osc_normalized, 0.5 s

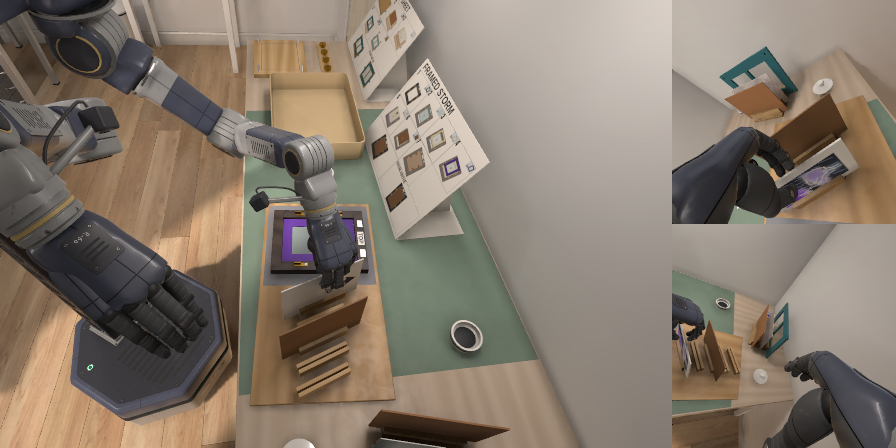R 485 -91 355, 0 0 -100, 100 0 0, 96, tips 15 -12 123, 21 106 124, 4 106 125, -13 107 122, -28 104 102. L 592 152 135, 0 0 -100, -81 59 0, 15, tips 15 -32 124, 24 -62 125, 6 -62 126, -10 -40 67, -22 -39 60. Base. Camera 732 -178 765, -22 57 -79, 89 45 8

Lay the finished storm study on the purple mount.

[0.000, 0.000, 0.000, 0.000, 0.000, 0.000, -1.00, 0.000, 0.000, 0.000, 0.000, 0.000, 0.000, 0.000, 0.000, 0.000, 0.000, 0.000, 0.000, 0.000, 0.000, 0.000, 0.000, 0.001, -0.003, 0.000, 0.000, 0.000, 0.92, -0.001, -0.030, -0.002, 0.000, 0.031, 0.000, 0.000, 0.044, 0.000, 0.000, 0.000, 0.000, 0.000, 0.000, 0.000, 0.000, 0.000, 0.000]
